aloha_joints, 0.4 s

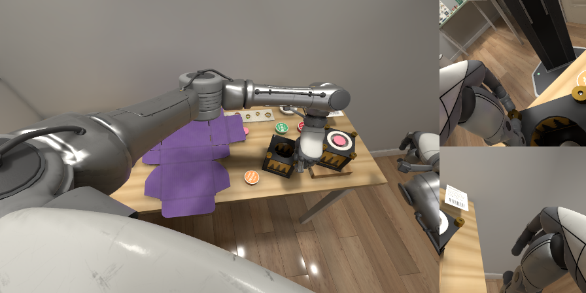R joints 12 43 -22 121 9 -68 42, 625 -336 993, 31 -5 -95, 95 0 31, 14, tips 16 29 122, 18 72 124, 7 47 80, -11 43 71. L joints 66 13 -67 73 101 -91 -94, 533 -74 904, 1 0 -100, 95 30 1, 4, tips 17 -37 122, 18 -65 123, 7 -49 68, -11 -47 60. Torso joints 824. Base. Head 24 56. Camera 120 26 1510, 51 23 -83, 40 -92 0
[1.151, 0.224, -1.163, 1.272, 1.770, -1.588, -1.637, 0.04, 0.017, -0.037, 0.122, 0.018, -0.065, 0.123, 0.007, -0.049, 0.068, -0.011, -0.047, 0.060, 0.207, 0.751, -0.381, 2.110, 0.154, -1.179, 0.738, 0.13, 0.016, 0.029, 0.122, 0.018, 0.072, 0.124, 0.007, 0.047, 0.080, -0.011, 0.043, 0.071, 0.824, 0.000, 0.000, 0.000, 0.415, 0.977]

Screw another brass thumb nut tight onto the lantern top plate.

[1.182, 0.169, -1.186, 1.198, 1.769, -1.684, -1.809, 0.00, 0.018, -0.058, 0.113, 0.023, -0.043, 0.111, 0.007, -0.048, 0.068, -0.011, -0.047, 0.060, 0.207, 0.752, -0.381, 2.109, 0.155, -1.179, 0.738, 0.13, 0.016, 0.030, 0.123, 0.018, 0.072, 0.124, 0.007, 0.047, 0.080, -0.011, 0.043, 0.071, 0.824, 0.000, 0.000, 0.000, 0.413, 0.977]
